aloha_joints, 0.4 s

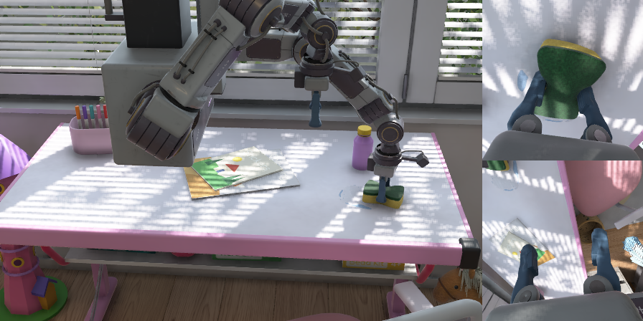R joints 145 -6 65 97 51 -50 18, 310 32 313, 0 0 -100, 0 -100 0, 72. L joints 97 -4 -3 59 -5 -38 -11, 492 198 23, 0 0 -100, -30 -95 0, 37. Torso joints 543. Base. Camera 293 -1170 863, -10 87 -48, 99 11 -2
[1.695, -0.078, -0.054, 1.031, -0.081, -0.662, -0.185, 0.52, 2.524, -0.098, 1.142, 1.689, 0.883, -0.876, 0.323, 1.00, 0.543, 0.000, 0.000, 0.000]

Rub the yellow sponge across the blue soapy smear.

[1.771, -0.161, -0.006, 1.217, -0.049, -0.547, -0.125, 0.48, 2.524, -0.096, 1.144, 1.692, 0.883, -0.875, 0.324, 1.00, 0.542, 0.000, 0.000, 0.000]
